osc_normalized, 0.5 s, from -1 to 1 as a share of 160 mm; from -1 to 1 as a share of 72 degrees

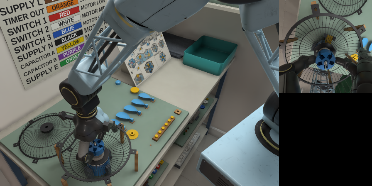R 461 405 139, 5 -6 -100, 55 -83 8, 52, tips 0 -38 164, 30 108 170, 0 36 164, -30 95 176. Base. Camera -1 584 763, 61 -49 -63, -61 -79 2

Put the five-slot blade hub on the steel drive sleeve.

[-0.001, 0.000, -0.044, 0.000, 0.000, 0.000, 0.52, 0.000, 0.000, 0.000, 0.000, 0.000, 0.000, 0.000, 0.000, 0.000, 0.000, 0.000, 0.000, 0.000, 0.000, 0.000]
